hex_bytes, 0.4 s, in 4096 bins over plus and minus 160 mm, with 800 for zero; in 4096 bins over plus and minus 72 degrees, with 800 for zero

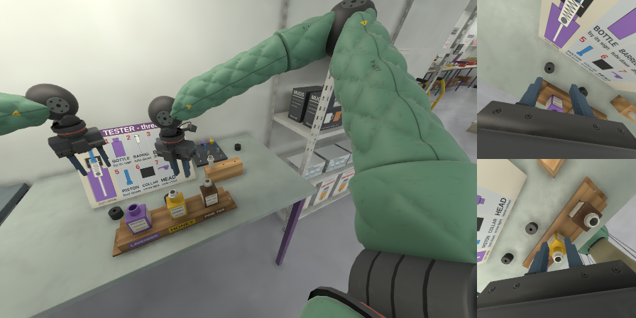R -193 356 422, 0 100 0, 97 0 -24, 31. L -469 327 413, 0 100 0, 69 0 72, 54. Base. Camera 539, 0 58 82, 100 -1 0

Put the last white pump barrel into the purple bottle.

CFC8CB81A805806800B1380480280380080080082F800800800
